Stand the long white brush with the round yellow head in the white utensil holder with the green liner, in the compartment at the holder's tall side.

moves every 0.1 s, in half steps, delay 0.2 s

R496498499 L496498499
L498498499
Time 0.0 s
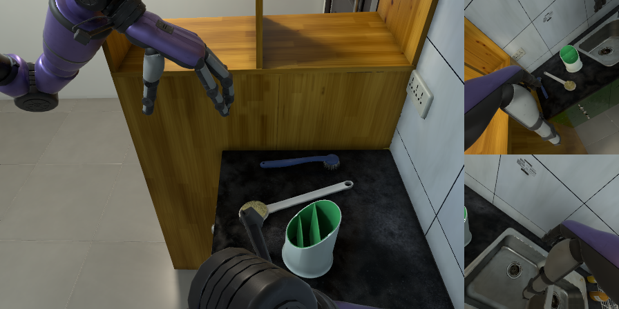C544 R537652287500600500600500494168t526482716i537682718m507683719r478684713l451681680e414599203 L464635439500600500400500506168t526518716i537318718m507317719r478316713l451319680e344639479

Li501500500m501500500r500518502l500504502
L498498501i503500500m502500500r501572489l503539511
Li504500500m503500500r503602448l510593492
Lm503500500r504583408l513603443
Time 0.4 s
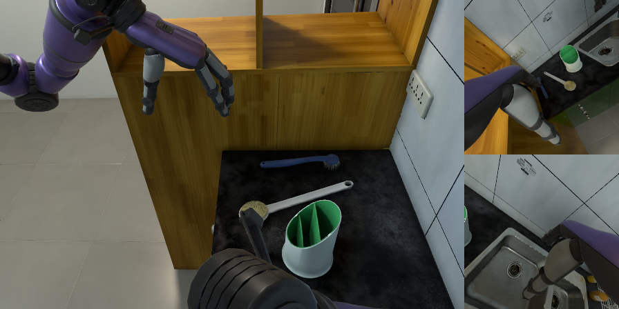C544 R537652287500600500600500494168t526482716i537682718m507683719r478684713l451681680e414599203 L464635439500600500400500506168t526518716i538318718m508317719r478330714l451324682e344639479

Lr503535422l508562421
Lr501505461l502514441
Ll500499479
Lt500499500i501502501m500501500r501500497l501498491
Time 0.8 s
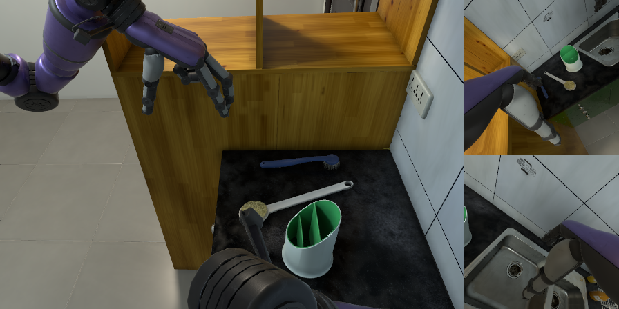C544 R537652287500600500600500494168t526482716i537682718m507683719r478684713l451681680e414599203 L464635439500600500400500506168t526519716i541318718m511317719r482430621l463435619e344638479

L500502494t500491502i500512501m500509500
L503506484500502500500t500486502i500514501m500512500
L510514465500508500500t500487501i500511500m500512500
L519524449500512500500t500492500i500510499m500512500
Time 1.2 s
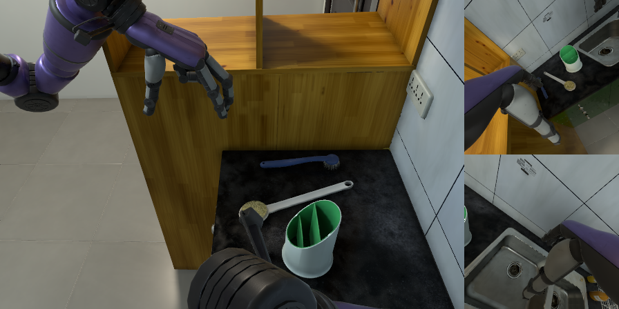C544 R537652287500600500600500494168t526482716i537682718m507683719r478684713l451681680e414599203 L464636438500600500400500506163t526514717i541327720m511323719r483430616l463432605e344639478

L531538436500516500500i500511500m500512500
L545546430499522498500i500511500m500512500
L557552433497528497500t500496498i500512500m500512500
L567556442497532495500t500490500i500509500m500512500
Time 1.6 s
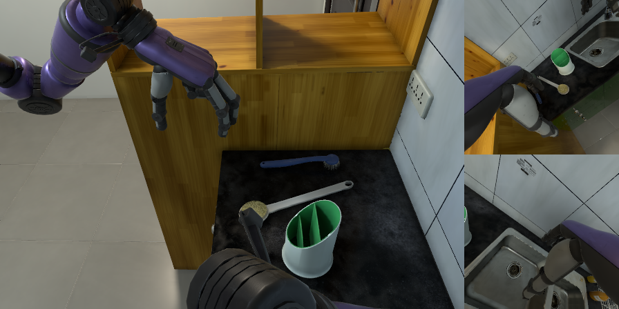C544 R537652287500600500600500494168t526482716i537682718m507683719r478684713l451681680e414599203 L470642426498600501401498516135t526502719i541342719m511339719r483430615l463432604e349639475

L572558454495532494500t500488500i500504500m500505500
L573560463496532493500t500489500i500502500m500504500e545498474
L572560467494532492500t500496500i501500500m500501500e544500471
L565564469494528492500t500494500i500505500m500506499r500499498l500500498
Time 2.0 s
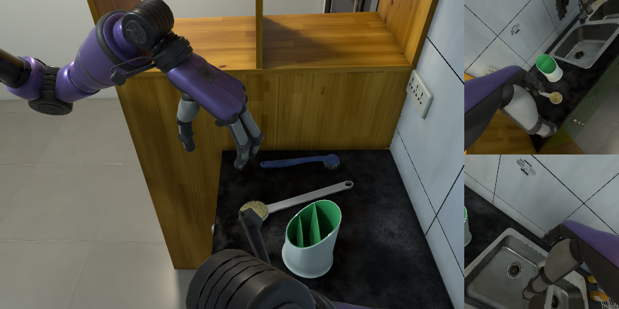C544 R537652287500600500600500494168t526482716i537682718m507683719r478684713l451681680e414599203 L485655415496600503408496540114t526491718i541352720m511351719r483430615l463432604e359638472

L558568473495524490500t500497500i500501500m500501500r500499500l501500500
L547574476495520490500t500496500
L533574480496514491500l500500501
L522572483496510491500
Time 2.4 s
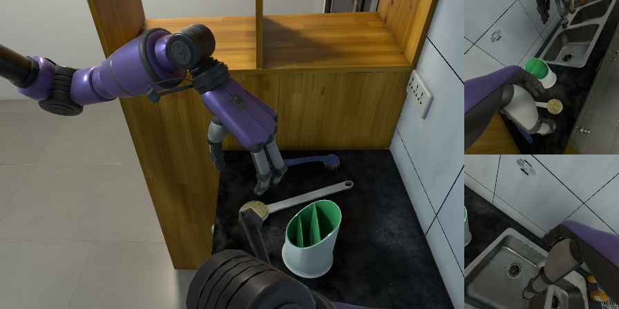C544 R537652287500600500600500494168t526482716i537682718m507683719r478684713l451681680e414599203 L499670408496600502420496560105t526485718i541354719m511354719r483429615l463432604e369636468

L512558487496506491500
L505540491498504493500
L501520496
hold
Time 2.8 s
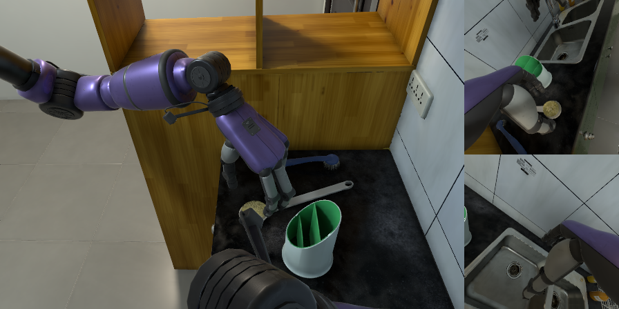C544 R537652287500600500600500494168t526482716i537682718m507683719r478684713l451681680e414599203 L504684404498600501425498566104t526484718i541354719m511353719r483429615l462432604e371637465

hold
hold
hold
hold
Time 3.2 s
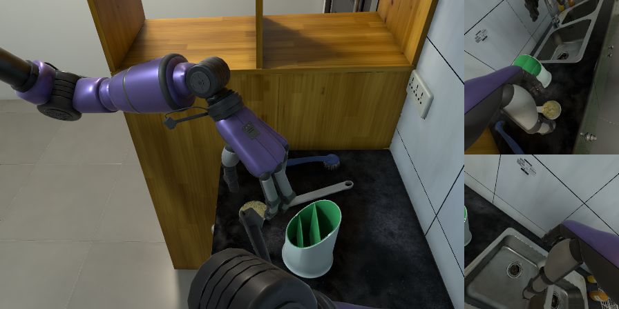C544 R537652287500600500600500494168t526482716i537682718m507683719r478684713l451681680e414599203 L504686404500600500425499566104t526484718i541354719m511353719r483429615l462432604e369638465

hold
L496496501
hold
hold
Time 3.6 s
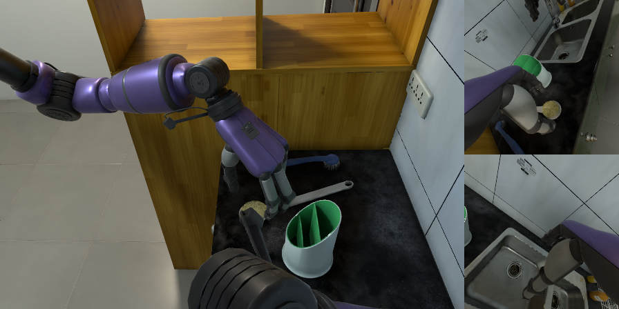C544 R537652287500600500600500494168t526482716i537682718m507683719r478684713l451681680e414599203 L504686404500600500425500566104t526484718i541354719m511353719r483429615l462432604e369638465

hold
L498510499t500496500i500503500m500503500
L498522499t500493500r499500499l501500499
L501540498t500498500i500503500r499500500l501500500
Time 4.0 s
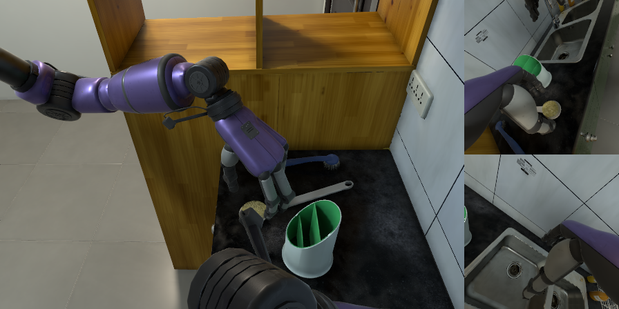C544 R537652287500600500600500494168t526482716i537682718m507683719r478684713l451681680e414599203 L504686404500600500425500566104t526484718i541354719m511354719r483429615l462432604e369638465

L501550498t500494500i500504500m500504500r500500499l501500499e511510470
L499548498499500498500t500501500i500501500m500501500r500500501l500500501
L498536499t500501500
L499522502
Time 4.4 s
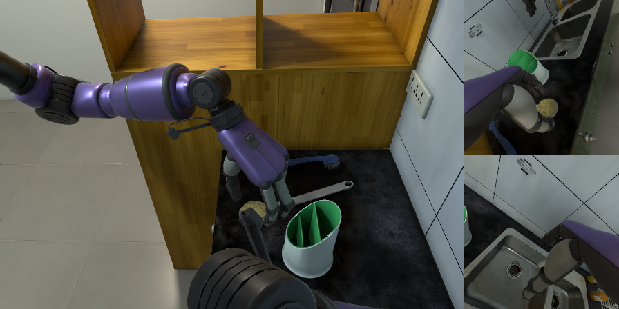C544 R537652287500600500600500494168t526482716i537682718m507683719r478684713l451681680e414599203 L505695404499600500425499567093t527477718i541358719m511358719r483429615l463432604e368640463

L498516501i500499500l501500500
hold
L498502499
hold
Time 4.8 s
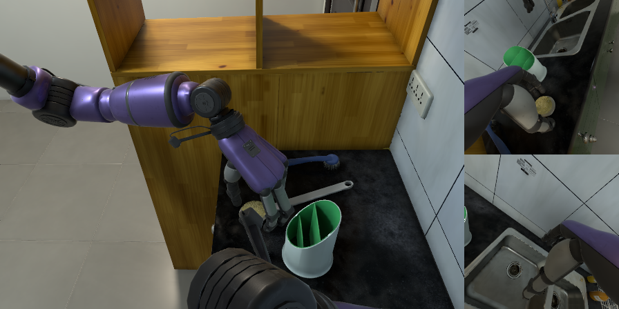C544 R537652287500600500600500494168t526482716i537682718m507683719r478684713l451681680e414599203 L505700404500600500425500567096t526479718i541357719m511357719r483429616l463432605e366641462

hold
L498504499m500499500
L496508499
hold
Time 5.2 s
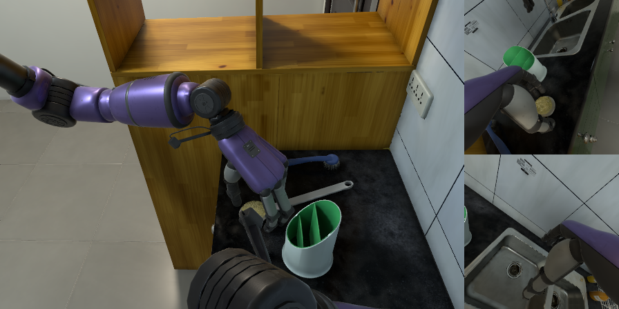C544 R537652287500600500600500494168t526482716i537682718m507683719r478684713l451681680e414599203 L505700404500600500425500567096t526480718i541357719m511357719r483429616l463432605e366641461

L496508501t500499500m501499500
Lm501499500
hold
Lt500495500i500504500m500503501
